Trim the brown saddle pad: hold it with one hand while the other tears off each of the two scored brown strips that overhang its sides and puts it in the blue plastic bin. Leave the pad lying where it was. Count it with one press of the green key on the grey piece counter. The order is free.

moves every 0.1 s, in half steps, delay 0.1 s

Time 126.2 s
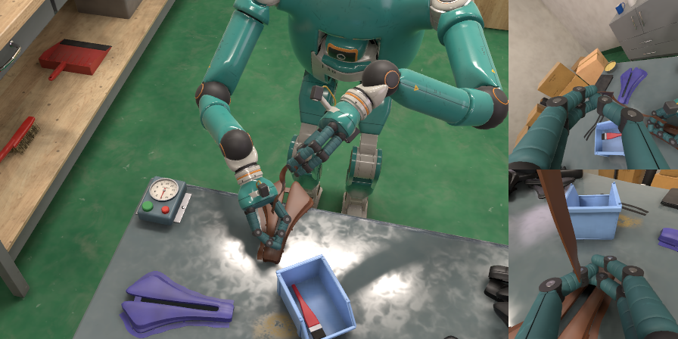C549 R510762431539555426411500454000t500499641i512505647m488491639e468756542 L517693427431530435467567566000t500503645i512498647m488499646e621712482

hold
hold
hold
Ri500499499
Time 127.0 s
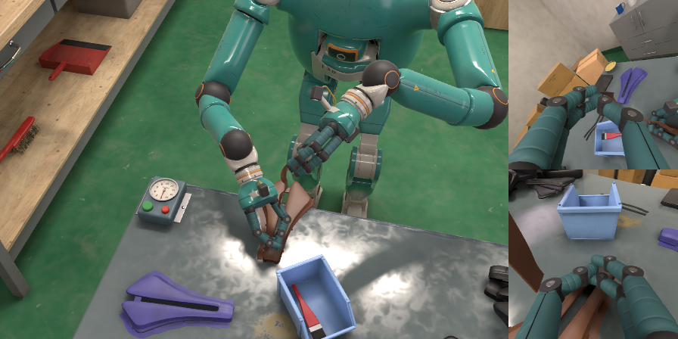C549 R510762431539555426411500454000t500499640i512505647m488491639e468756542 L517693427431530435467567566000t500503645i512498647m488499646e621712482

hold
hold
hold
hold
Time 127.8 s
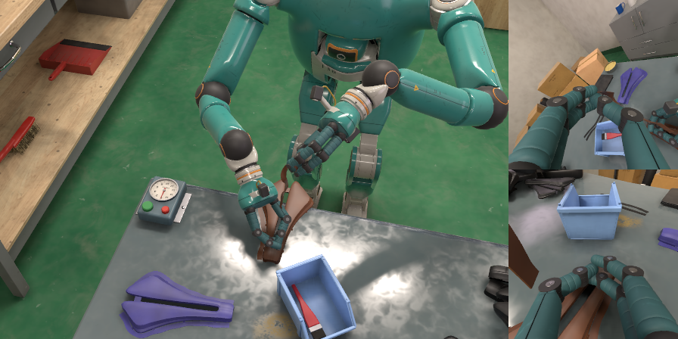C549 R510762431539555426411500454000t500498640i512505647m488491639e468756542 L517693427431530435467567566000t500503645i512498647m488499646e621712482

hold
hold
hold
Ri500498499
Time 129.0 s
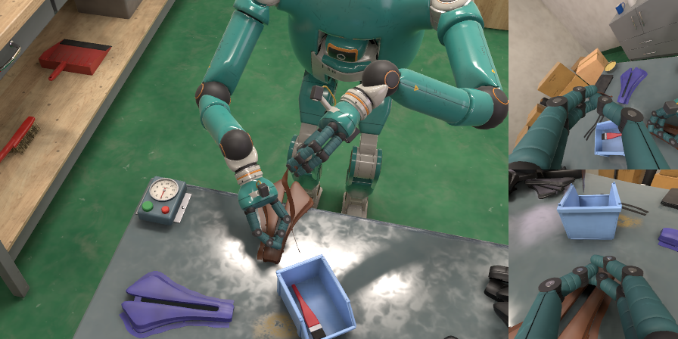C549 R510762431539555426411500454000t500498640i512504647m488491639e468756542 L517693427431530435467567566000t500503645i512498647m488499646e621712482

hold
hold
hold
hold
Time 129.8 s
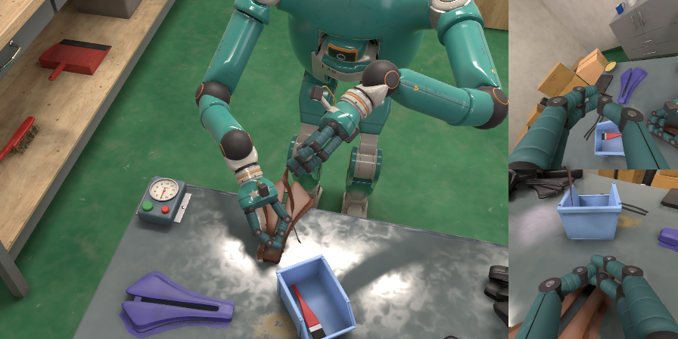C549 R510762431539555426411500454000t500498640i512504647m488491639e468756542 L517693427431530435467567566000t500503645i512498647m488499646e621712482

hold
hold
hold
hold
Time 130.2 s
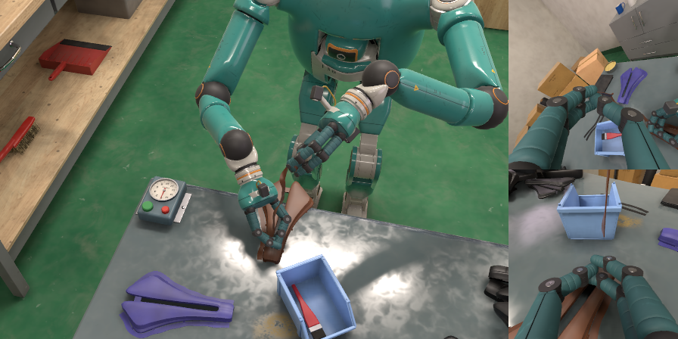C549 R510762431539555426411500454000t500498640i512504647m488491639e468756542 L517693427431530435467567566000t500503645i512498647m488499646e621712482

hold
hold
hold
hold
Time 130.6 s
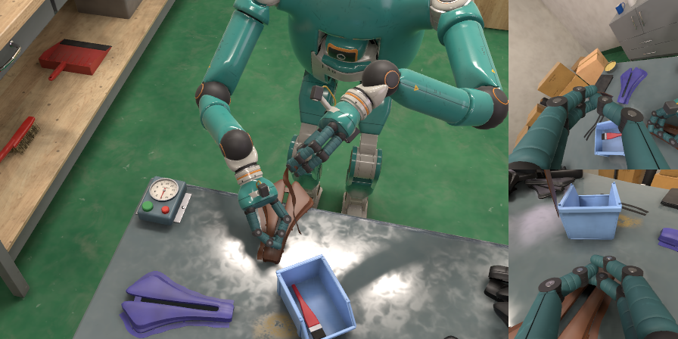C549 R510762431539555426411500454000t500498640i512504647m488491639e468756542 L517693427431530435467567566000t500503645i512498647m488499646e621712482

hold
Ri500498499
hold
hold
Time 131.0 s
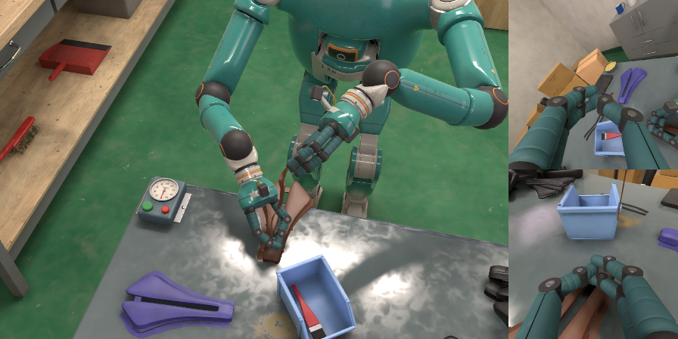C549 R510762431539555426411500454000t500498640i512504647m488491639e468756542 L517693427431530435467567566000t500503645i512498647m488499646e621712482

hold
hold
hold
hold
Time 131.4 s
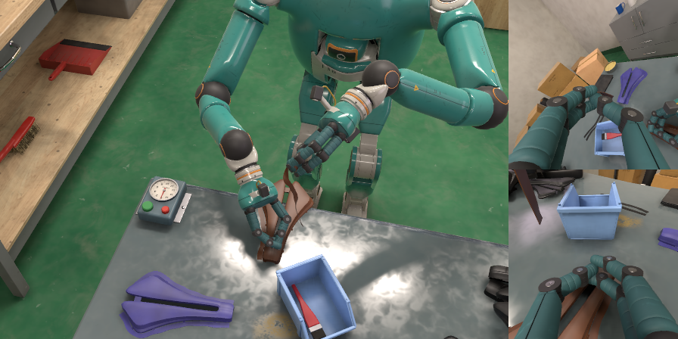C549 R510762431539555426411500454000t500498640i512504647m488491639e468756542 L517693427431530435467567566000t500503645i512498647m488499646e621712482

hold
hold
hold
hold
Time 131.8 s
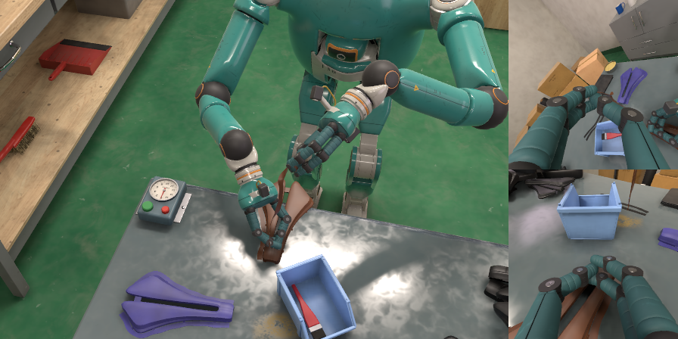C549 R510762431539555426411500454000t500498640i512504647m488491639e468756542 L517693427431530435467567566000t500503645i512498647m488499646e621712482

hold
hold
hold
hold
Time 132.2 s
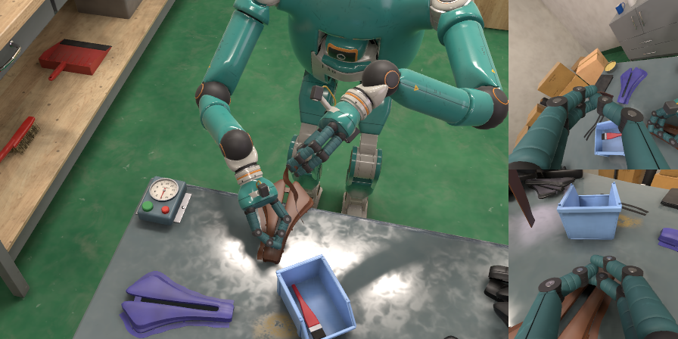C549 R510762431539555426411500454000t500498640i512504647m488491639e468756542 L517693427431530435467567566000t500503645i512498647m488499646e621712482

hold
hold
hold
hold
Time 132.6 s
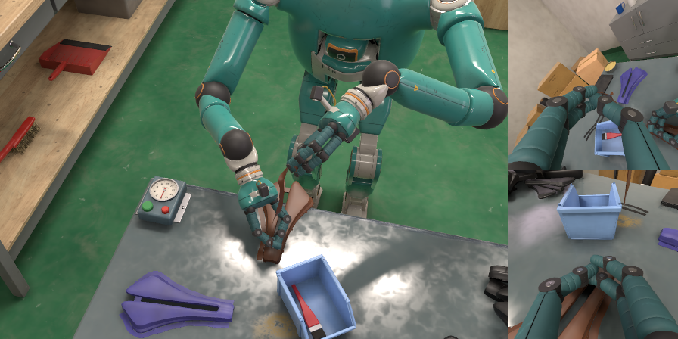C549 R510762431539555426411500454000t500498640i512504647m488491639e468756542 L517693427431530435467567566000t500503645i512498647m488499646e621712482

hold
hold
hold
hold
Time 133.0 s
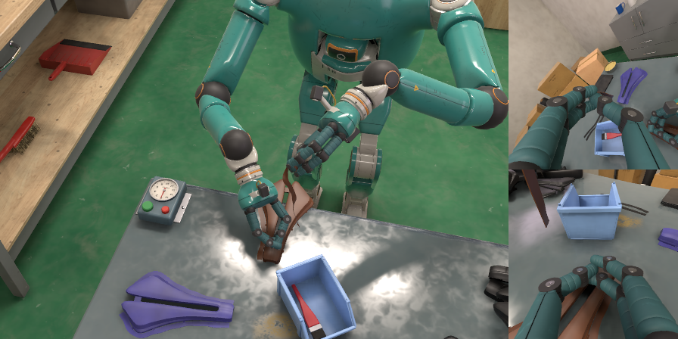C549 R510762431539555426411500454000t500498640i512504647m488491639e468756542 L517693427431530435467567566000t500503645i512498647m488499646e621712482

hold
hold
hold
Ri500497499
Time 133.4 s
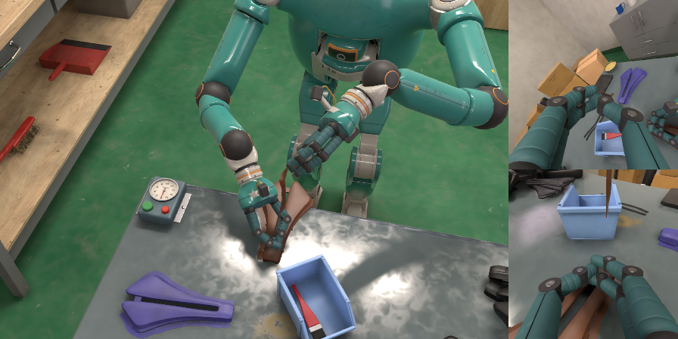C549 R510762431539555426411500454000t500498640i512504647m488491639e468756542 L517693427431530435467567566000t500503645i512498647m488499646e621712482

hold
hold
Ri500498499
hold
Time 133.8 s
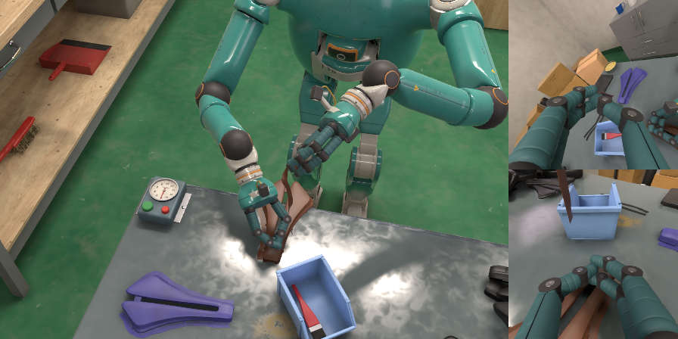C549 R510762431539555426411500454000t500498640i512504647m488491639e468756542 L517693427431530435467567566000t500503645i512498647m488499646e621712482

hold
hold
hold
hold
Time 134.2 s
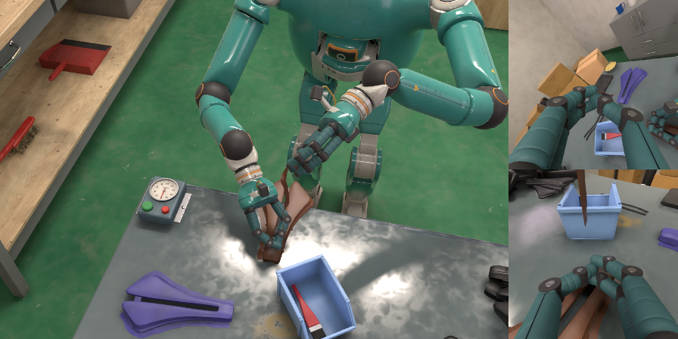C549 R510762431539555426411500454000t500498640i512504647m488491639e468756542 L517693427431530435467567566000t500503645i512498647m488499646e621712482

hold
hold
hold
hold
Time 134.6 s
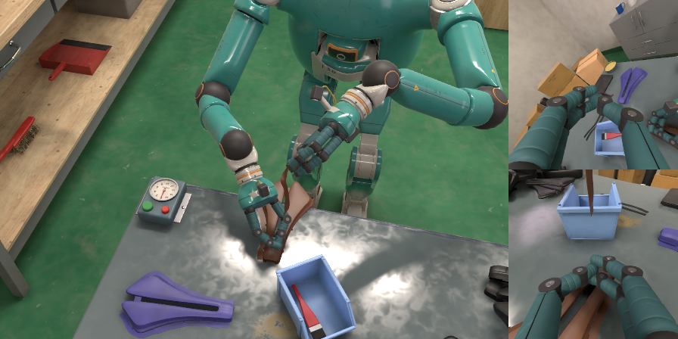C549 R510762431539555426411500454000t500498640i512504647m488491639e468756542 L517693427431530435467567566000t500503645i512498647m488499646e621712482

hold
hold
hold
hold
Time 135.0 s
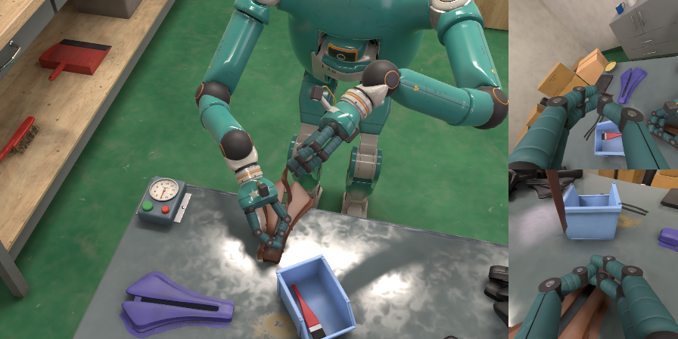C549 R510762431539555426411500454000t500498640i512504647m488491639e468756542 L517693427431530435467567566000t500503645i512498647m488499646e621712482

hold
hold
hold
hold
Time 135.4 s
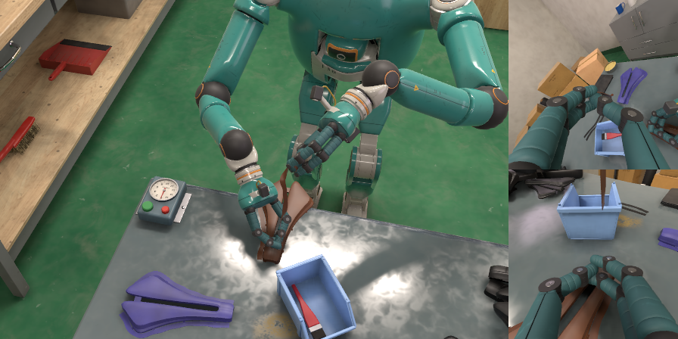C549 R510762431539555426411500454000t500498640i512504647m488491639e468756542 L517693427431530435467567566000t500503645i512498647m488499646e621712482

hold
hold
hold
hold
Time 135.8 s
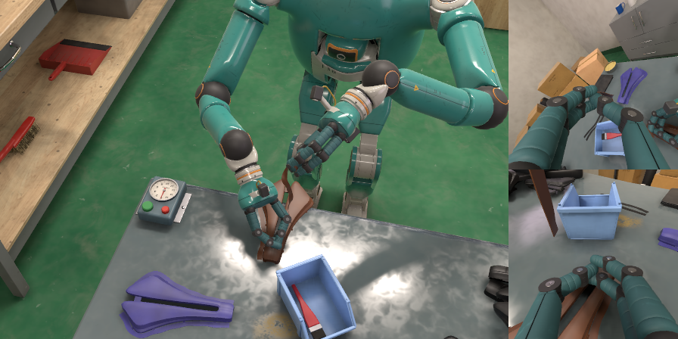C549 R510762431539555426411500454000t500498640i512504647m488491639e468756542 L517693427431530435467567566000t500503645i512498647m488499646e621712482

hold
hold
hold
hold
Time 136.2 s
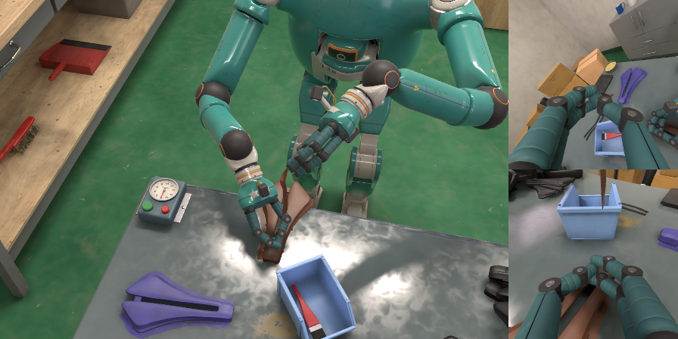C549 R510762431539555426411500454000t500498640i512504647m488491639e468756542 L517693427431530435467567566000t500503645i512498647m488499646e621712482

hold
hold
R495522504 L503500490502496499500
R495506504 L504498483504494500500
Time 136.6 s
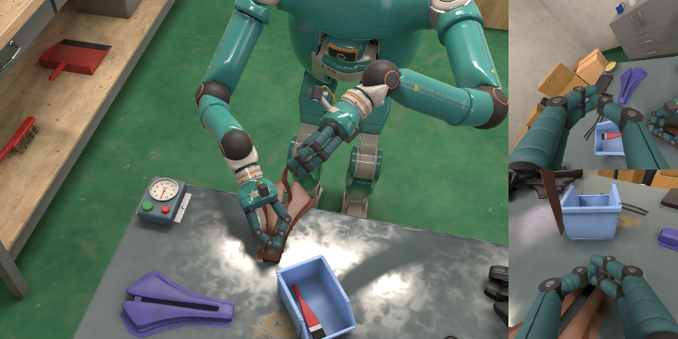C549 R510762431539555426411500454000t500498640i512504647m488491639e468755542 L517693427431530435467567566000t500503645i512498647m488499646e621712482

R495488504m500515507 L507494475509492501500
R494474507 L511490469511490500500
R489474522495500498500 L515484462513486501500
R479490543490502496500t500493503 L517482456515482500500
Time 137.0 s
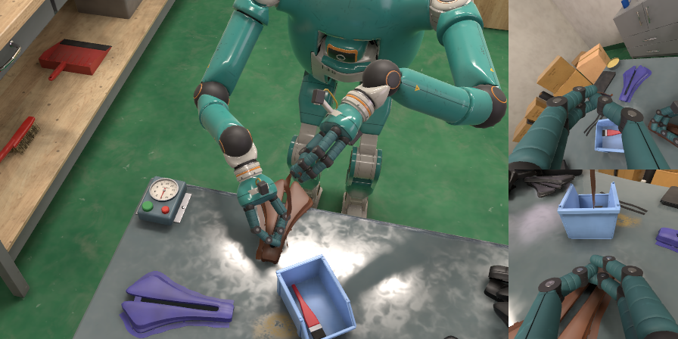C549 R508758434538556426411500454000t500498641i512504647m488493640e466755543 L520691420436536432461561569000t500503645i512498648m488500646e618708482

R474498552488504496500e467530561 L517486448520480501500
R472500554490504496500 L522488442520478502500
R474500554490502496500 L522492443518480501500
R476500553490502496500 L519498451517482500500
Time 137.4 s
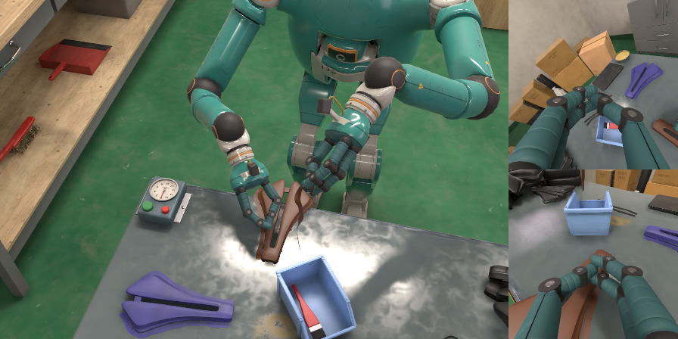C549 R503757444538549422410499456000t500498641i512504647m488493640e459761556 L524688409445544429451552570000t500503645i512498648m488500646e611701482

R476500553490502496500 L516500459515484500500
R477502555490502496500 L513500469512488502500
R481502555489502494500 L512500476507490501500
R484502552489502494500 L506500483504494500500
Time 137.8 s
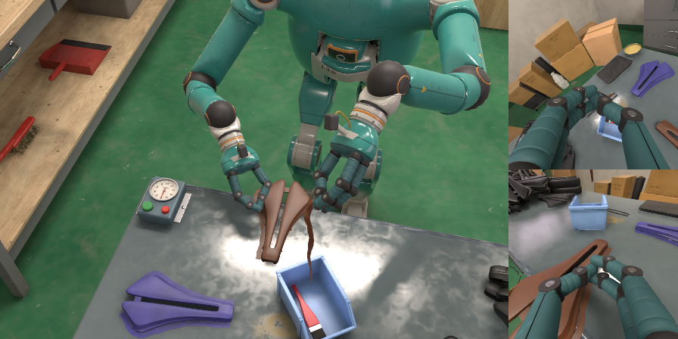C549 R498757456538541417409498458000t500498641i512504647m488493640e456766571 L527688401452551429443544570000t500503645i512497648m488500645e606696482

R489502531 L503502490504496498500
R496502510 L501500497
hold
hold
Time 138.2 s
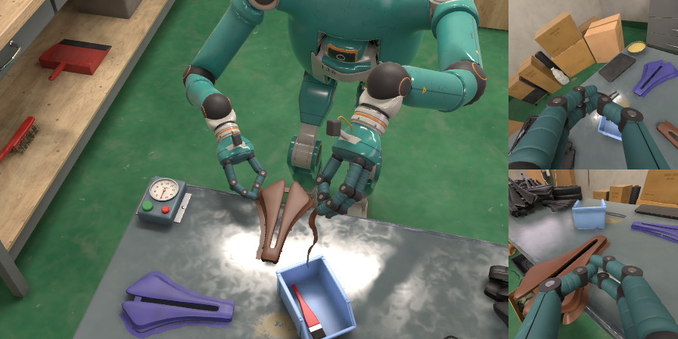C549 R496757462538537415409499459000t500498641i512504647m488493640e455767576 L528688399454553429442543569000t500503645i512497648m488500645e604695483

hold
hold
L502500499
L503496501
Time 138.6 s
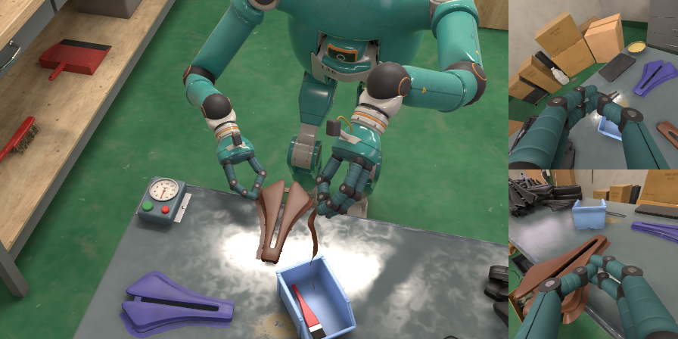C549 R496757462538537415409499459000t500498641i512504647m488493640e455767576 L528688399454553429442543569000t500503645i512497648m488500645e604695483

hold
L501498502
hold
hold
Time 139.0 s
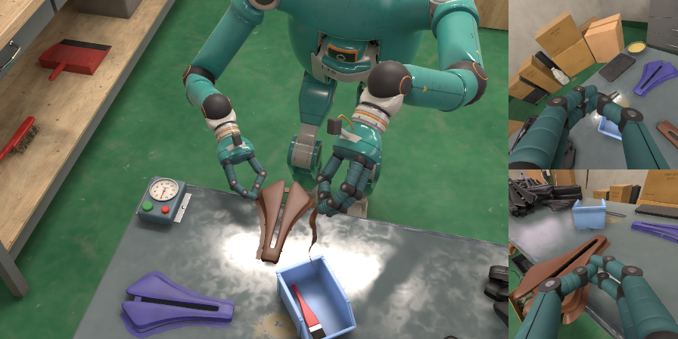C549 R496757462538537415409499459000t500498641i512504647m488493640e455767576 L528688399454553429442543569000t500503645i512498648m488500645e605695483

hold
hold
hold
hold
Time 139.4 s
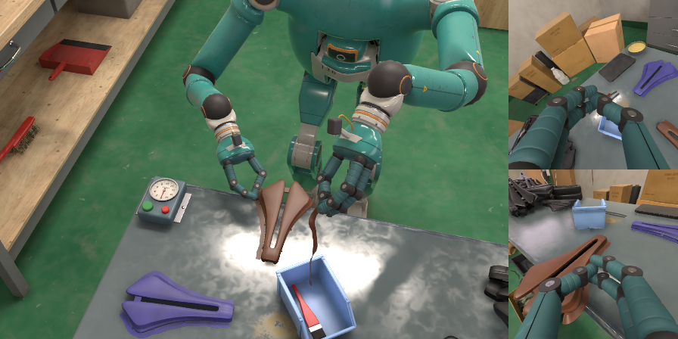C549 R496757462538537415409499459000t500498641i512504647m488493640e455767576 L528688399454553429442543569000t500503645i512498648m488500646e605695483

Rm500514506
hold
hold
hold
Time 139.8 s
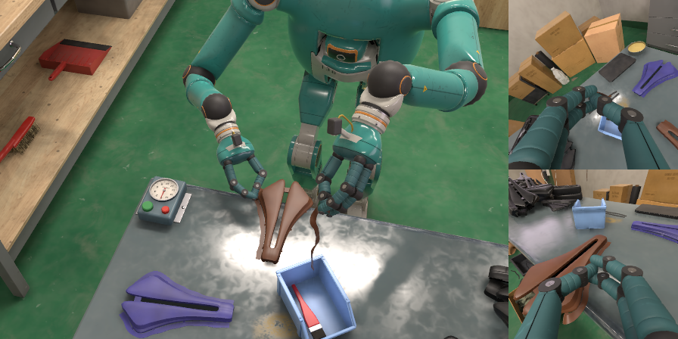C549 R496757462538537415409499459000t500498641i512504647m488494640e455767576 L528688399454553429442543569000t500503645i512498648m488500646e605695483

hold
hold
hold
hold
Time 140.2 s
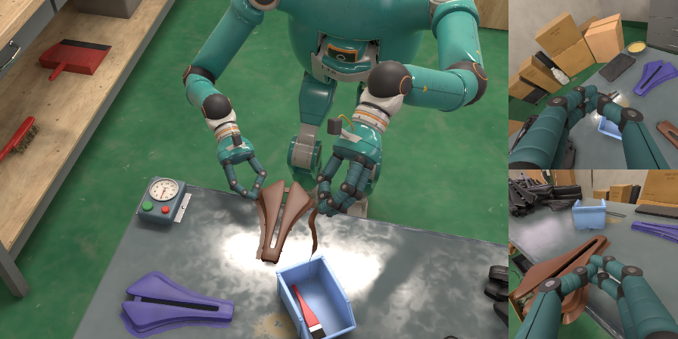C549 R496757462538537415409499459000t500498641i512504647m488494640e455767576 L528688399454553429442543569000t500503645i512498648m488500646e605695483

hold
hold
hold
hold
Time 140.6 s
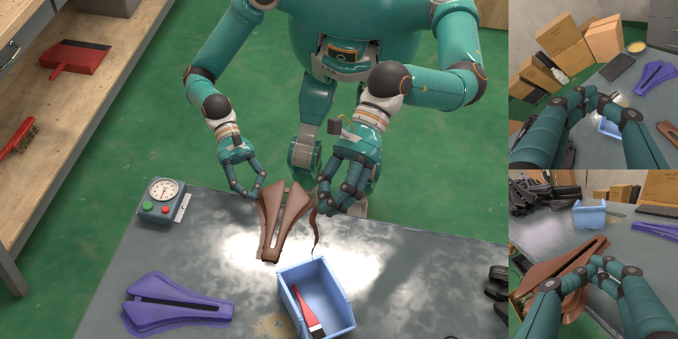C549 R496757462538537415409499459000t500498641i512504647m488494640e455767576 L528688399454553429442543569000t500503645i512498648m488500646e605695483

hold
hold
hold
hold
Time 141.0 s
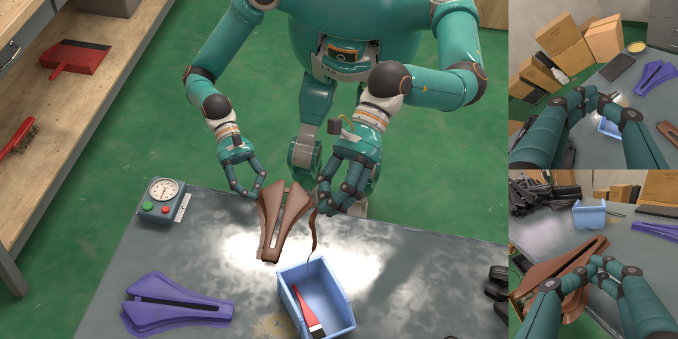C549 R496757462538537415409499459000t500498641i512504647m488494640e455767576 L528688399454553429442543569000t500503645i512498648m488500646e605695483

hold
hold
hold
hold
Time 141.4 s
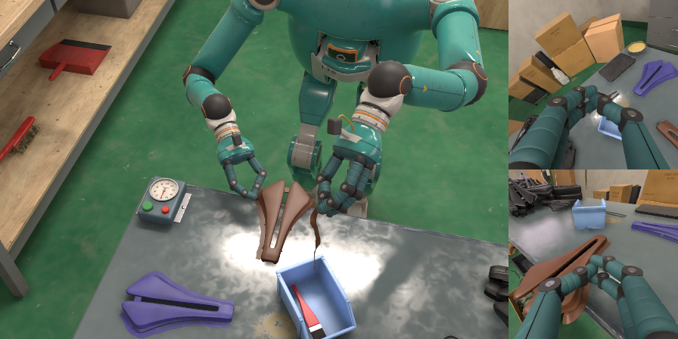C549 R496757462538537415409499459000t500498641i512504647m488494640e455767576 L528688399454553429442543569000t500503645i512498648m488500646e605695483

hold
hold
hold
hold
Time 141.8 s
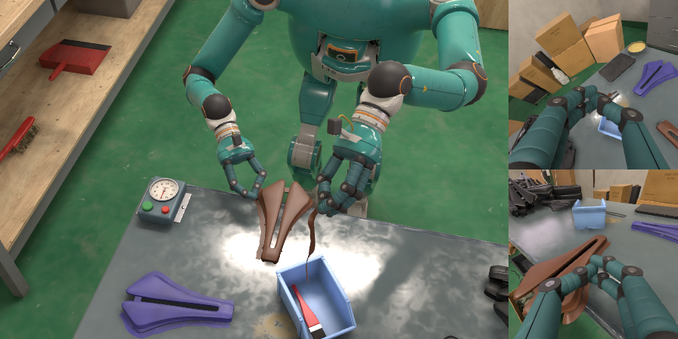C549 R496757462538537415409499459000t500498641i512504647m488494640e455767576 L528688399454553429442543569000t500503645i512498648m488500646e605695483

hold
hold
hold
hold
